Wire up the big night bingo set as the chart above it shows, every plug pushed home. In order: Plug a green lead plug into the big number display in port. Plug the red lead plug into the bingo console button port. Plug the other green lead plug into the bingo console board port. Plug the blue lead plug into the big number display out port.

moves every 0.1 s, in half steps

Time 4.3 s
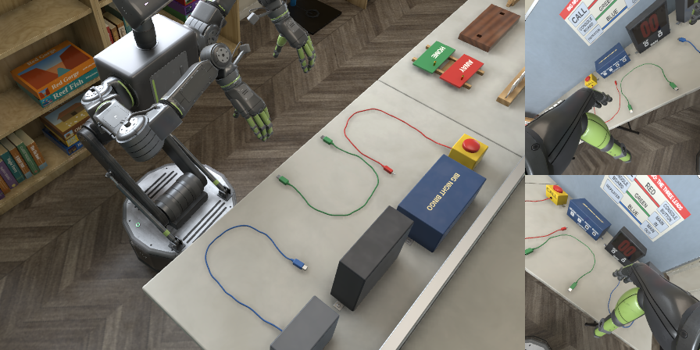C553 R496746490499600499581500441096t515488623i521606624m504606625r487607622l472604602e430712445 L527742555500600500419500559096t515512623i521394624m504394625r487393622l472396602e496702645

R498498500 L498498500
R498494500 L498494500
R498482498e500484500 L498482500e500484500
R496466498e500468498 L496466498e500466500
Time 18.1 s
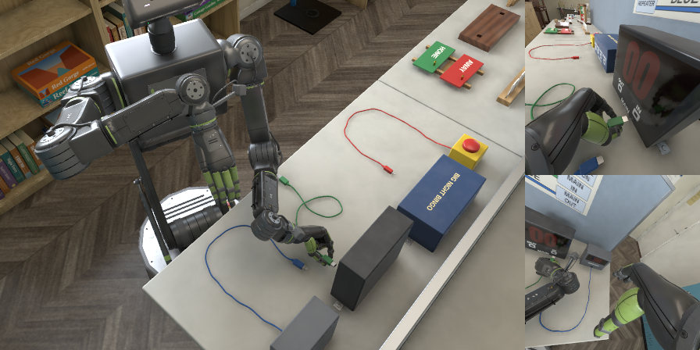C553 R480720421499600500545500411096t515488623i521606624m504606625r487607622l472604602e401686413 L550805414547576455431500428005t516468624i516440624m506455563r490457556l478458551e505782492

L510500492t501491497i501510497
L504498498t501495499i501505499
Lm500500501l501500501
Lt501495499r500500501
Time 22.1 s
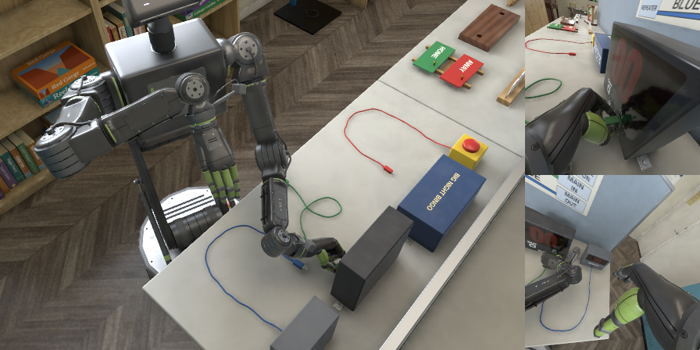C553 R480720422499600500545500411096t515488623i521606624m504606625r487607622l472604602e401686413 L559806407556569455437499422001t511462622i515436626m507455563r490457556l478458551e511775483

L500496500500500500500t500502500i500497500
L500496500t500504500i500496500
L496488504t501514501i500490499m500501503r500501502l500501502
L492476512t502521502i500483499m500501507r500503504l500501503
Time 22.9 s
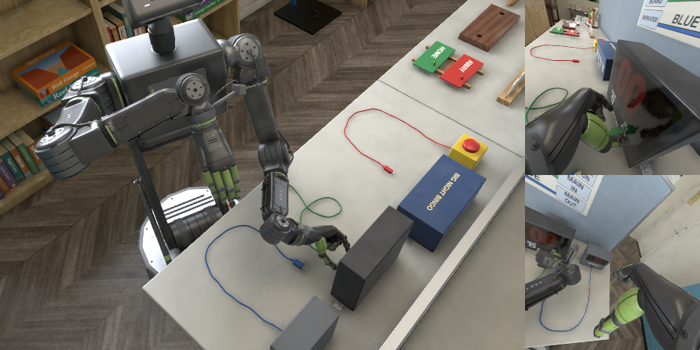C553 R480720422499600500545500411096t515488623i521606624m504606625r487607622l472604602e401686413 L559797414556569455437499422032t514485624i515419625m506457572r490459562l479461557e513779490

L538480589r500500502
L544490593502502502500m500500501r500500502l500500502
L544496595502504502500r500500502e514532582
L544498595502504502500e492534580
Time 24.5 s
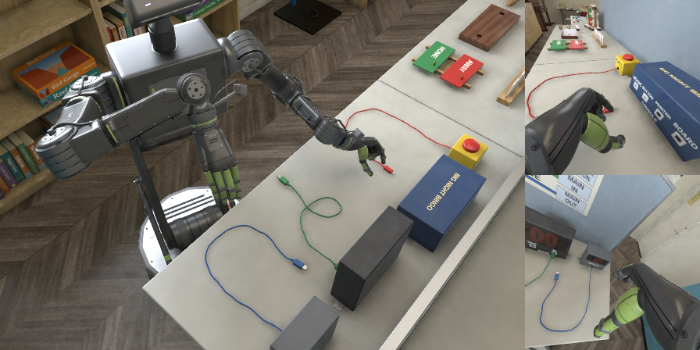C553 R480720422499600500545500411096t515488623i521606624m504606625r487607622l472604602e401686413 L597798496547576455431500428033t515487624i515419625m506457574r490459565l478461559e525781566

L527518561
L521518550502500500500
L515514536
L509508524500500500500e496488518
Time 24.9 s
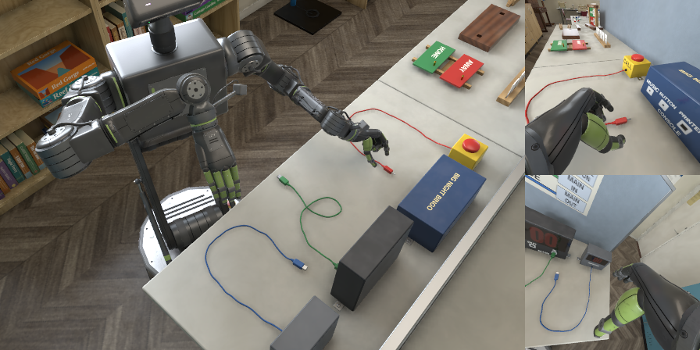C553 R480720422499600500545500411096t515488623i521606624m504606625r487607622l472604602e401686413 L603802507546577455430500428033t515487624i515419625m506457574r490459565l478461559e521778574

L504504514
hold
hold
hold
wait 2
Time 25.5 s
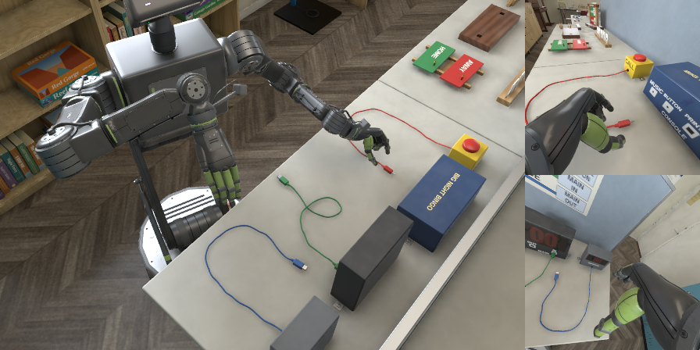C553 R480720422499600500545500411096t515488623i521606624m504606625r487607622l472604602e401686413 L603803509546577455431500428033t515487624i515419625m506457574r490459565l478461559e521777575

L496496498
hold
hold
hold
L512516494500502500500t500488500i500512500
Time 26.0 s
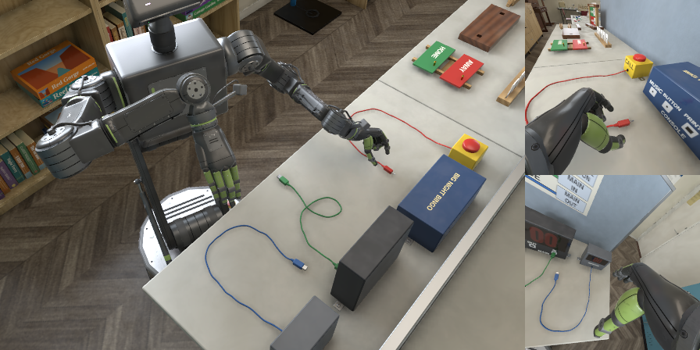C553 R480720422499600500545500411096t515488623i521606624m504606625r487607622l472604602e401686413 L603803509546577455431500428033t515487624i515419625m506457574r490459565l478461559e521777575

L526536487500504500500
L528540487502506498500t500489500i500512500
L522534489t501490500i501512500
L512522494500502500500t500490500i501512500e508502494
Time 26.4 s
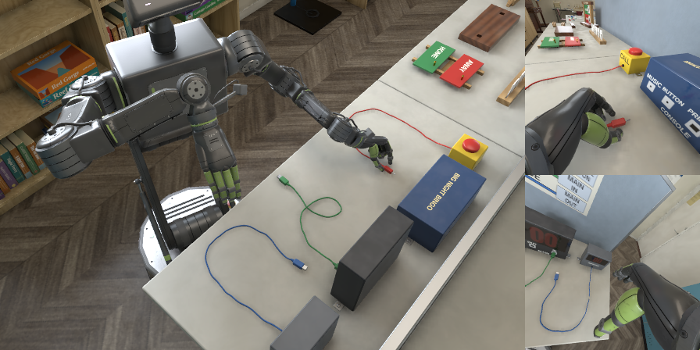C553 R481720422499600500545500411096t515488623i521606624m504606625r487607622l472604602e401686413 L609812506545577455428501430013t515473624i515434626m506457574r490459565l478461559e523779571

L504512498t500490500i500506500e506498500
Lt500497500i500504500
L498498500i500503499
Lt500495498i501509497m500500498r500500499l501500499
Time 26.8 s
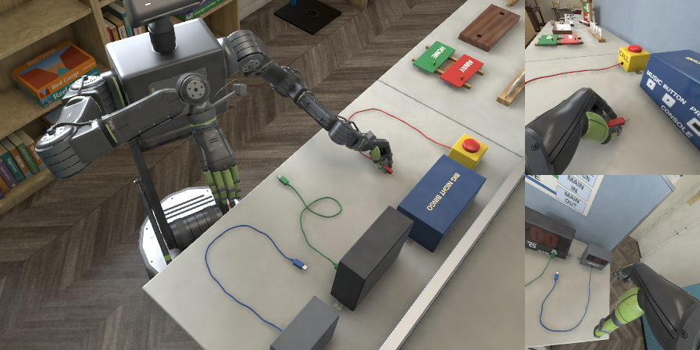C553 R480720422499600500545500411096t515488623i521606624m504606625r487607622l472604602e401686413 L610813506544577454428500431003t515467625i515440626m506457574r490459565l478461559e524778571

Lt501489496i502513495m500500497r500500497l501500497
Lt501486495i502513495m500500497
Li502513495m500500497r500500497l501500497
Lm500500497r500500497l501500498
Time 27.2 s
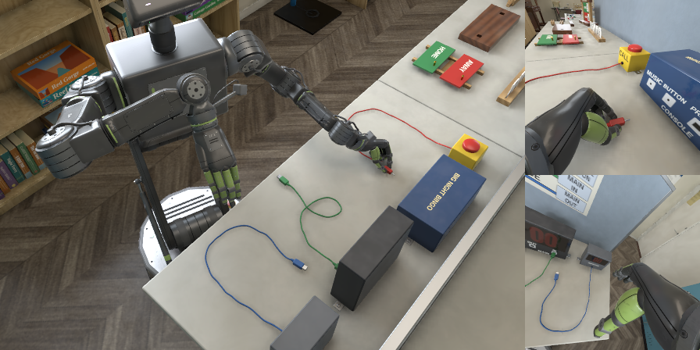C553 R480720422499600500545500411096t515488623i521606624m504606625r487607622l472604602e401686413 L610814506544577454428500431002t515466624i516443625m506456571r490459562l479461556e524778571

Lm500500497l500500498
Lm500500497r500500497l500500498
hold
Lm500500497r500499497l500499498
hold
L498494500m500500497l500499498
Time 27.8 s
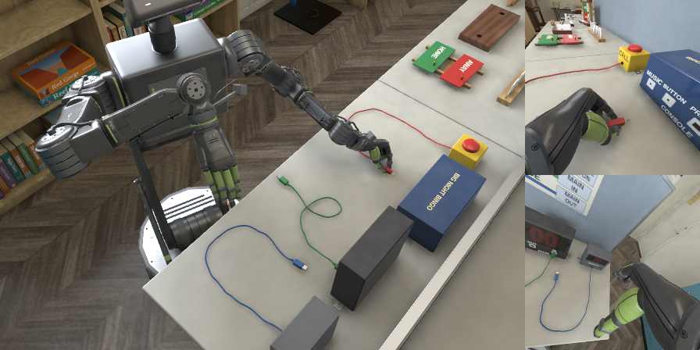C553 R480720422499600500545500411096t515488623i521606624m504606625r487607622l472604602e401686413 L610814506544577454428500431002t515466624i516443625m507456566r490459558l479460553e524778571

L498486500r499499499
L500478498500498500500
L508468490500496500500m500499498r500499499l500499499
L517462478500494500500
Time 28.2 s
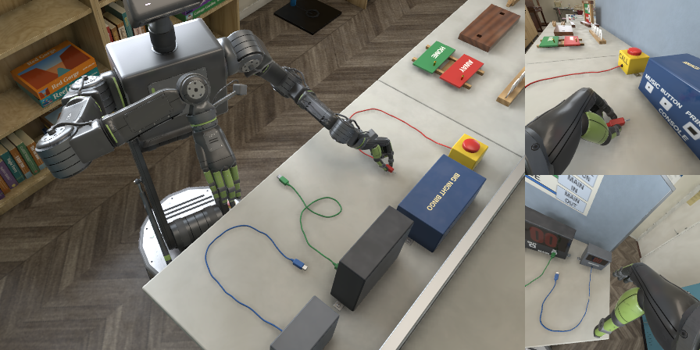C553 R480720422499600500545500411096t515488623i521606624m504606625r487607622l472604602e401686413 L610811505545577455429500430002t515466624i516443625m507456564r490458557l478459551e525778570

L531472463502494500500
L539486455502494500500e541500445
L537490459e537498451
L529492465500496498500e527498457
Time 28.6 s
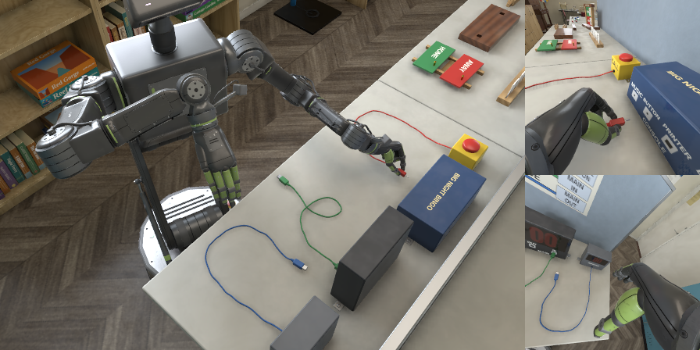C553 R481721422499600500545500411096t515488623i521606624m504606625r487607622l472604602e401686413 L619806496547578457432500427002t515466624i516443625m507455562r490458556l478458551e533778559

L519492476
L514492484498498500500
hold
hold
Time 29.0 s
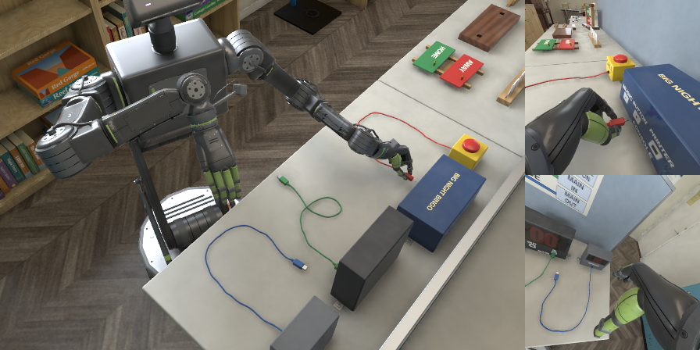C553 R480720422499600500545500411096t515488623i521606624m504606625r487607622l472604602e401686413 L622805492547577457433500426002t515466624i516443625m507455562r490458556l478458551e536778554

hold
hold
L506498494504494502500
L512498488506488504500
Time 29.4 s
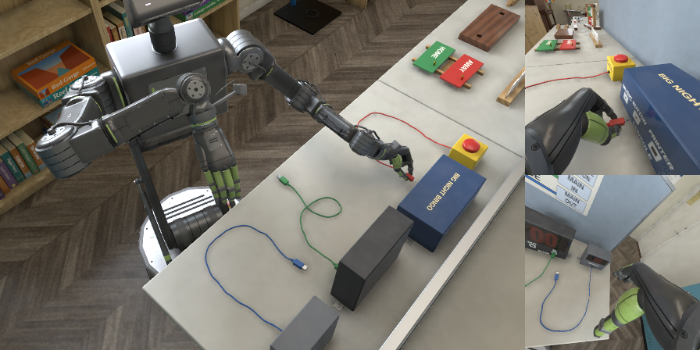C553 R480720422499600500545500411096t515488623i521606624m504606625r487607622l472604602e401686413 L623806492548578459435500424002t515466624i516443625m507455562r490458556l478458551e537778552

L512496486
L510496488500496500500
L510494490
L508494490500500500500
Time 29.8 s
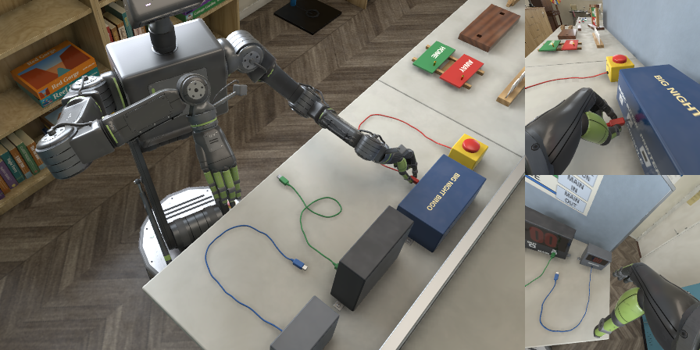C553 R480720422499600500545500411096t515488623i521606624m504606625r487607622l472604602e401686413 L626805488548579462438500422002t515466624i516443625m507455562r490458556l478458551e539778546

L504496494
hold
hold
L498498496492500490500t504483495i503517494m500500501
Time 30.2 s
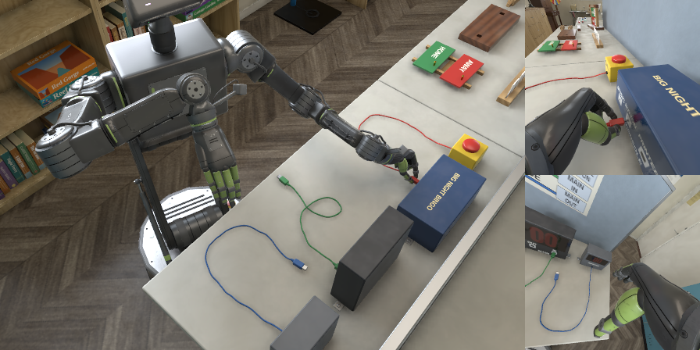C553 R480720422499600500545500411096t515488623i521606624m504606625r487607622l472604602e401686413 L626805488549579462438501422002t514466624i516443625m507455562r490458556l478458551e539778545

L498500494482500482500t505472488i505527487r499500501l500500501
L500500490480502480500t507465482i507534480
L504498486482502480500i508535479r500499500e486510508
L506498480486500484500t507466483i508536479r500499499l501500500e492506498
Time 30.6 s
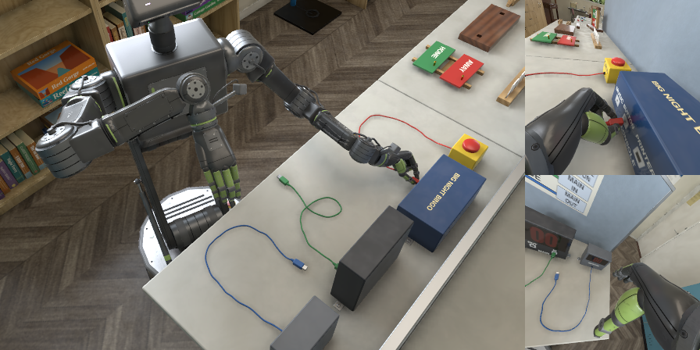C553 R480720422499600500545500411096t515488623i521606624m504606625r487607622l472604602e401686413 L627806487559566453438499421000t514464623i516442625m507455563r490457557l478458552e535781548

L507496476490502490500
L509494474492502494500i508536480m500500499
L511494472t507467484l500500499
L511494472t507468485i507535481
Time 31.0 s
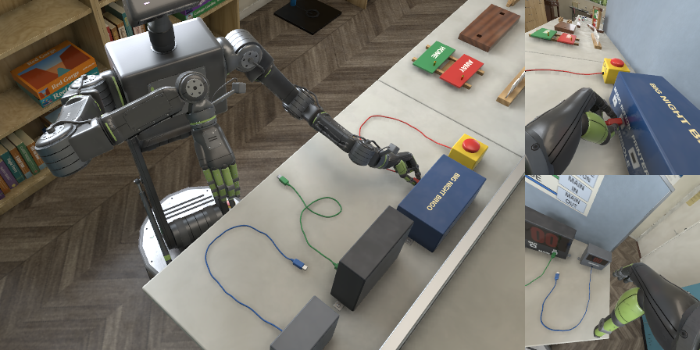C553 R480720423499600499545500411096t515488623i521606624m504606625r487607622l472604602e401686413 L628805485561563452439499421000t511463623i516441626m507455563r490457556l478458551e535781546

Lt507470486i507535482
L506496480498504498500t508472487i507534483
Lt508473488i506533484
L504496482t508475489i506532484
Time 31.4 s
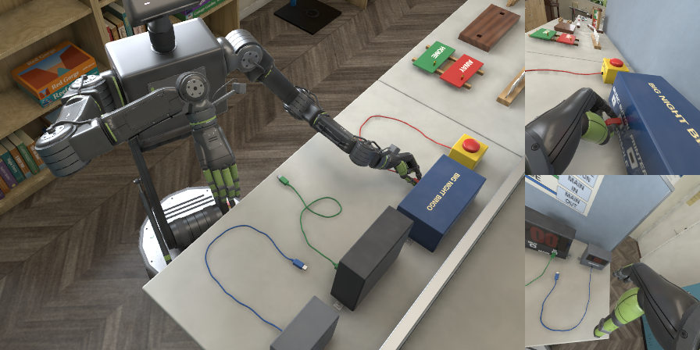C553 R480720423499600499545500411096t515488623i521606624m504606625r487607622l472604602e401686413 L628805485561563452439499421000t510462622i516440626m507455562r490457556l478458551e535781546

L502496490500502498500t507486495i504521491m500500502r500501502l500501501
L500494498500500500500t506507501i501498498m500501507r500501504l501501503
L498494498500500500500t505522502i499482500m499500507r500503507l501502507
L498492498t504525502i498479500m499501509r500502507l501501505
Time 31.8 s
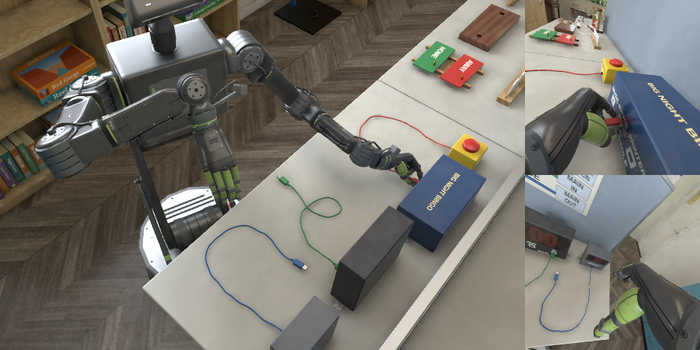C553 R480720421499600500544500410096t515488623i521606624m504606625r487607622l472604602e401686413 L628805484561563453439499421016t515475624i516430626m506456569r490459562l479460556e535781546

L494486504i499481500r500501505
L490476510t500508500i500493500r500500502l500500502
L482462512t500501500i500499500r500500502
L474452515500504500500i500502500l500500502
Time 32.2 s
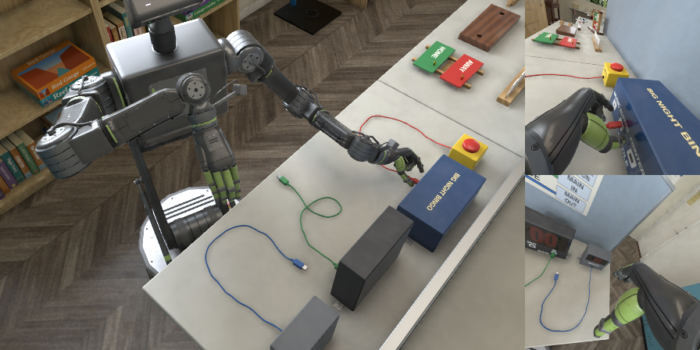C553 R480720422499600500545500410096t515488623i521606624m504606625r487607622l472604602e401686413 L627801486561563452439499421035t515487625i515418626m506457574r490460565l478460558e535781548

L464460515502524500500e499482564
L454474511502546502500e496468600
L442486509502560502500e491454614
L434492510502566502500
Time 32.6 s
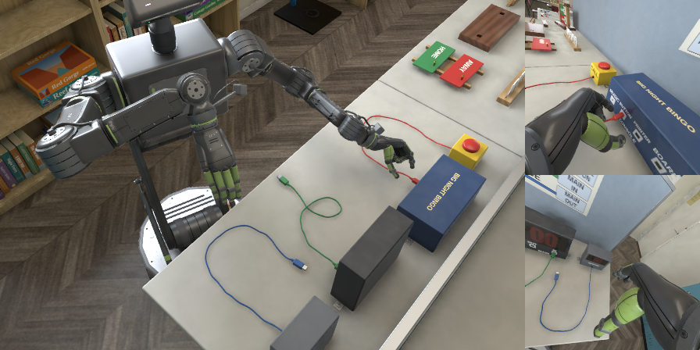C553 R480720422499600500545500411096t515488623i521606624m504606625r487607622l472604602e401686413 L615795488540565435415500448033t515487625i515420625m506457574r490460566l478460559e533775567

L434494508502568502500
L436496505504568502500
L436498505504568502500
L440500505502564500500
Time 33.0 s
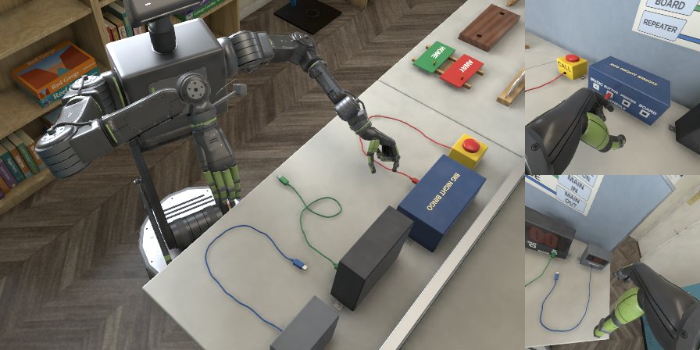C553 R480720422499600500545500411096t515488623i521606624m504606625r487607622l472604602e401686413 L599794488502567426400500497033t515487625i515420625m506457574r490460566l478460559e534755587

L456500503502546500500
L472498503502528500500
L480498500500520500500
L480500502500520500500e520456500
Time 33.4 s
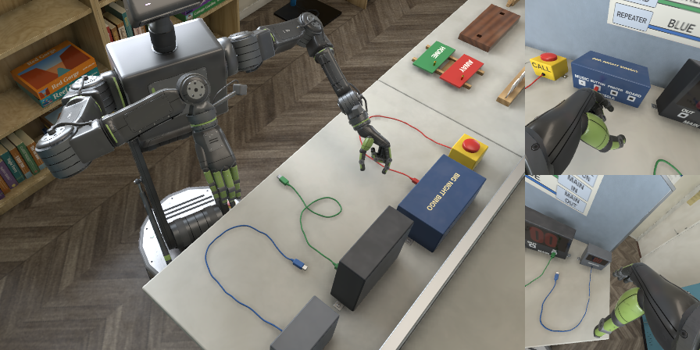C553 R480720422499600500545500411096t515488623i521606624m504606625r487607622l472604602e401686413 L593794488486568428402500519033t515487625i515420625m506457574r490460566l478460559e540739591

L480498502502520500500e520456498
L480498502502520500500e514470496
L482498500500518500500e506486498
L484498500500518498500e502494500
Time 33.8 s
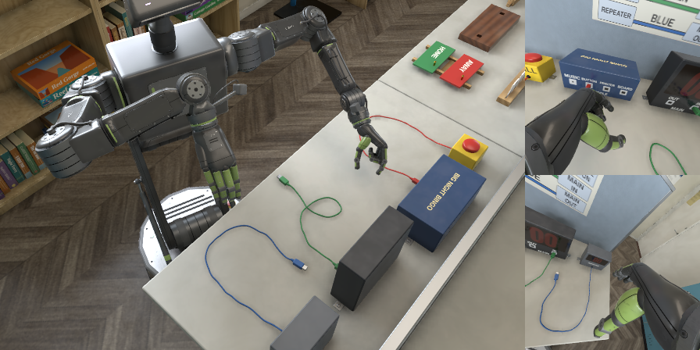C553 R480720422499600500545500411096t515488623i521606624m504606625r487607622l472604602e401686413 L588795489475568431406500534033t515487625i515420625m506457574r490460566l478460559e542733591

L482500500502518498500e500502500
L480498498502518500500e496510500
L478498499502520500500e490522502
L478498499500520498500
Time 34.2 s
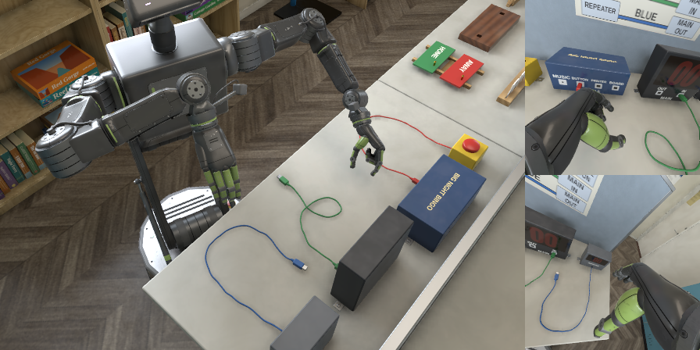C553 R480720422499600500545500411096t515488623i521606624m504606625r487607622l472604602e401686413 L584795489466569437412500547033t515487625i515420625m506457574r490460566l478460559e542735591

L478498499500520498500
L474496499502526500500e482548496
L456498497502544498500
L440498495502560498500
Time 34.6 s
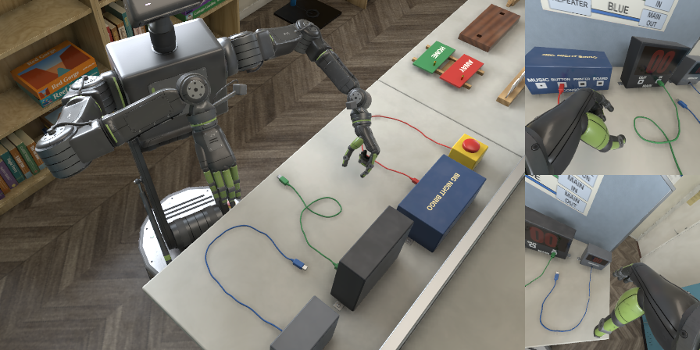C553 R480720422499600500545500411096t515488623i521606624m504606625r487607622l472604602e401686413 L578795489454570445424500565033t515487625i515420625m506457574r490460566l478460559e538745590

L434498496502568496500
L432500496502568496500
L432500496502568496500e539492463
L430500496502568496500e547484457
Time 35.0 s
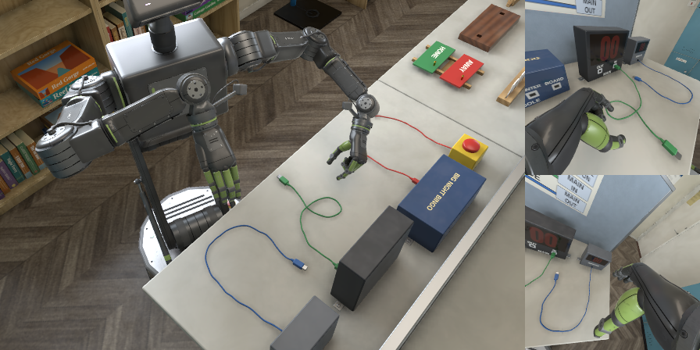C553 R480720422499600500545500411096t515488623i521606624m504606625r487607622l472604602e401686413 L562795489435572476465501594033t515487625i515420625m506457574r490460566l478460559e544748583

L430500496500568496500e545484453
L430500496500566496500e543486449
L430502496500566496500
L432506498500564496500
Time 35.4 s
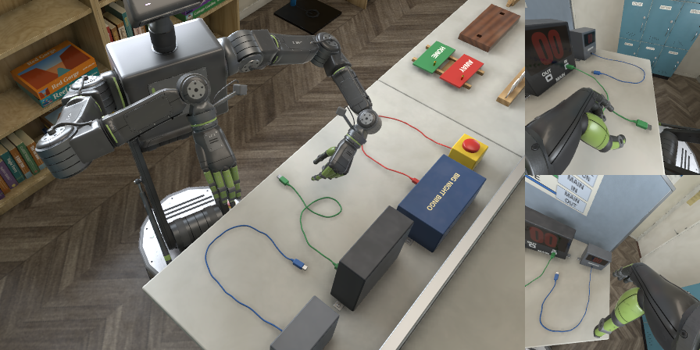C553 R480720422499600500545500411096t515488623i521606624m504606625r487607622l472604602e401686412 L545797489435574514522501597033t515487625i515420625m506457574r490460566l478460559e553745572

L436514497498560496500
L440520497498552498500
L448518497498544498500
L458514499498534498500
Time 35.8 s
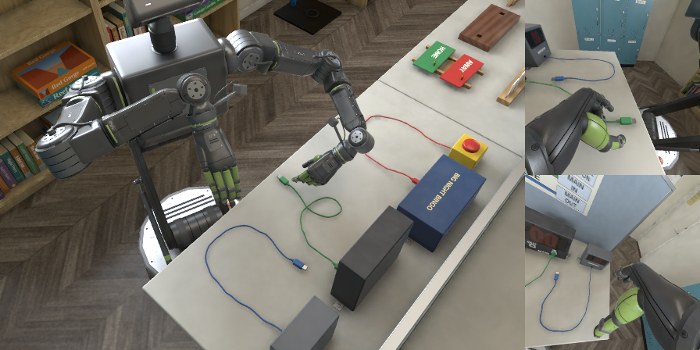C553 R480720422499600500545500411096t515488623i521606624m504606625r487607622l472604602e401686413 L534801489446576536557501582033t515487625i515420625m506457574r490460566l478460559e555753561

L468510499500526498500
L478506499500516498500
L490502500498508500500
L496500502500502500500
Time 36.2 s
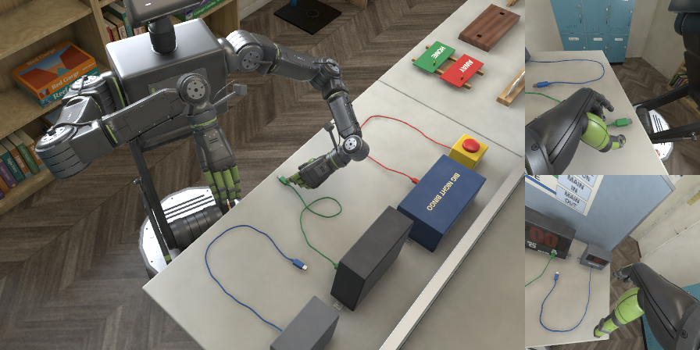C553 R480720422499600500545500411096t515488623i521606624m504606625r487607622l472604602e401686413 L531803489451576542566501576033t515487625i515420625m506457574r490460566l478460559e554757556

hold
hold
L480516502498502500500t500492500i500508500
L464534505498506498500t500489500i500512500
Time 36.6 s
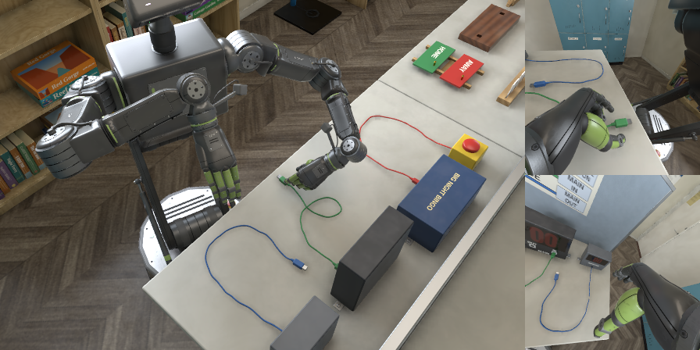C553 R480720422499600500545500411096t515488623i521606624m504606625r487607622l472604602e401686413 L528806489451576542566501575027t515483625i515424626m506457574r490460566l478460559e554758556

L460540507498508498500t500489500i500512500
L468534505498508498500t500489500i500512500
L480524504t500489500
L492514502t500495499i500505499r500500499
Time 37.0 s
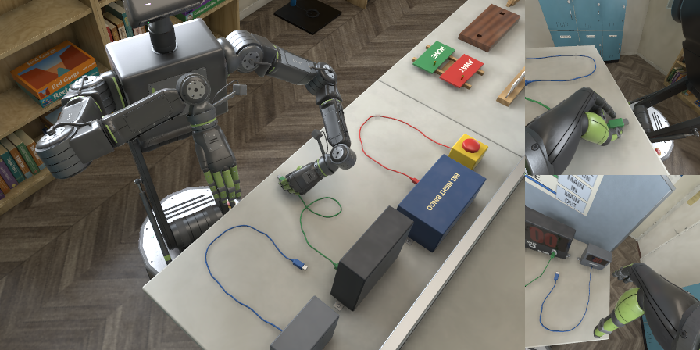C553 R480720422499600500545500411096t515488623i521606624m504606625r487607622l472604602e401686413 L523813490454577544570501572007t515469625i515437626m506457574r490460566l478460559e551762556

Lt500496500i500504500r500499500
L498500500t500497499i501504499
Lt500491497i501509497m500500498r500500498l501500499
Lt501486495i502514495m500500497r500500497l501500497
Lt501486495m500500497
